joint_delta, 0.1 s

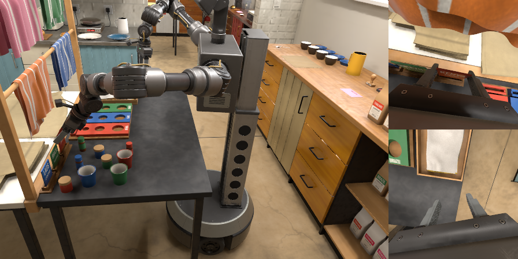R joints 129 40 -114 129 -72 18 -33, 441 -262 167, 10 1 -99, 49 -87 4, 61. L joints 109 44 -123 101 -48 -27 -32, 677 356 86, 66 8 -74, 12 -99 0, 70. Torso joints 626. Base. Camera 171 1295 722, -3 -85 -52, -100 0 5

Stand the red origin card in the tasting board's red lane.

L507500503501491506503497 B500500500
